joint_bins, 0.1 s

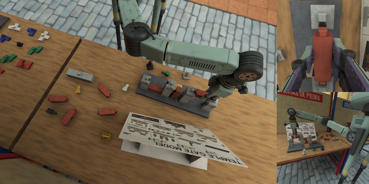R joints -22 103 -85 68 -79 100 2, 562 517 161, 0 0 -100, 100 0 0, 27. Torso joints 615. Base. Camera 891 274 761, -36 -8 -93, -34 94 5

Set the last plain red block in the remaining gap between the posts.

128 128 128 129 128 127 128 38 128 128 128 128
